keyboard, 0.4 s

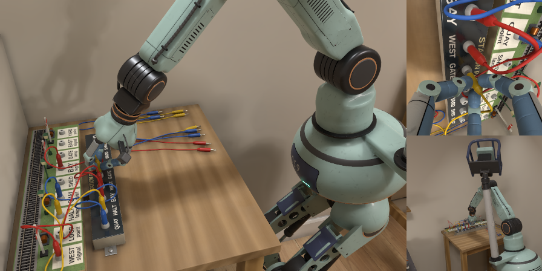R -240 542 703, -48 87 6, -86 -48 14, 11, tips 0 -11 145, 13 7 145, -12 7 145. Base. Camera 612, 0 55 83, 100 0 0

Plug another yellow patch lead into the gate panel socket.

> a3 r10 k2 l16 x3 index -1 -1 0 middle 2 -1 0
